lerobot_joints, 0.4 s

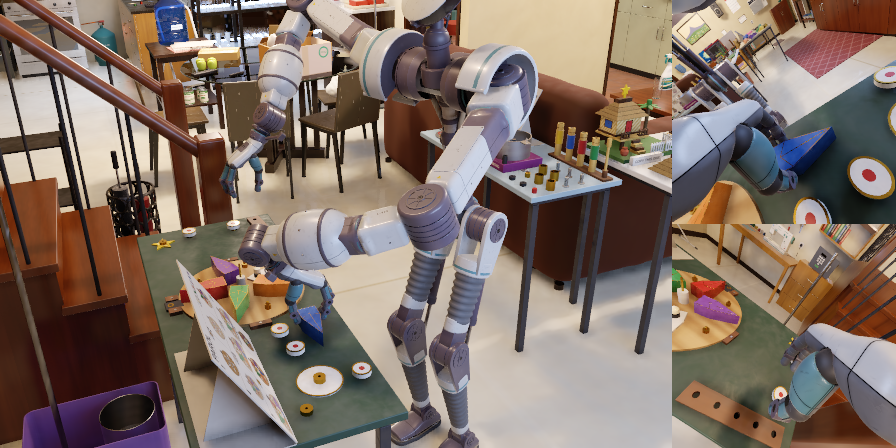R joints 30 113 -64 132 16 -29 95, 379 -541 964, 0 1 -100, 98 -21 0, 66, tips 21 15 154, 30 101 155, 6 101 154. L joints 80 21 -95 81 97 -102 -136, 566 49 839, 0 1 -100, 95 -32 -1, 48, tips 22 -23 153, 30 -91 155, 6 -91 154. Torso joints 547. Camera 1435 1262 1819, -56 -70 -43, -77 64 -3
{"right_j1.pos": 30.1, "right_j2.pos": 112.6, "right_j3.pos": -63.5, "right_j4.pos": 132.1, "right_j5.pos": 16.5, "right_j6.pos": -28.5, "right_j7.pos": 94.6, "right_grip.pos": 55, "right_thumb_x.pos": 21.2, "right_thumb_y.pos": 14.6, "right_thumb_z.pos": 153.5, "right_index_x.pos": 30.2, "right_index_y.pos": 100.8, "right_index_z.pos": 154.6, "right_middle_x.pos": 5.8, "right_middle_y.pos": 100.8, "right_middle_z.pos": 154.3, "left_j1.pos": 80.4, "left_j2.pos": 21.3, "left_j3.pos": -95.2, "left_j4.pos": 81.0, "left_j5.pos": 97.3, "left_j6.pos": -101.8, "left_j7.pos": -136.0, "left_grip.pos": 40, "left_thumb_x.pos": 21.5, "left_thumb_y.pos": -22.6, "left_thumb_z.pos": 153.0, "left_index_x.pos": 29.7, "left_index_y.pos": -90.7, "left_index_z.pos": 154.6, "left_middle_x.pos": 5.8, "left_middle_y.pos": -91.0, "left_middle_z.pos": 154.3, "t1.pos": 547.0}

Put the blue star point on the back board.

{"right_j1.pos": 30.2, "right_j2.pos": 112.6, "right_j3.pos": -63.6, "right_j4.pos": 132.0, "right_j5.pos": 16.5, "right_j6.pos": -28.4, "right_j7.pos": 94.6, "right_grip.pos": 56, "right_thumb_x.pos": 21.3, "right_thumb_y.pos": 14.0, "right_thumb_z.pos": 153.5, "right_index_x.pos": 30.2, "right_index_y.pos": 101.0, "right_index_z.pos": 154.7, "right_middle_x.pos": 5.8, "right_middle_y.pos": 100.9, "right_middle_z.pos": 154.2, "left_j1.pos": 81.2, "left_j2.pos": 21.8, "left_j3.pos": -92.0, "left_j4.pos": 82.5, "left_j5.pos": 102.7, "left_j6.pos": -99.5, "left_j7.pos": -123.6, "left_grip.pos": 27, "left_thumb_x.pos": 22.5, "left_thumb_y.pos": -34.6, "left_thumb_z.pos": 151.0, "left_index_x.pos": 29.7, "left_index_y.pos": -82.8, "left_index_z.pos": 152.6, "left_middle_x.pos": 5.8, "left_middle_y.pos": -86.0, "left_middle_z.pos": 153.3, "t1.pos": 546.9}
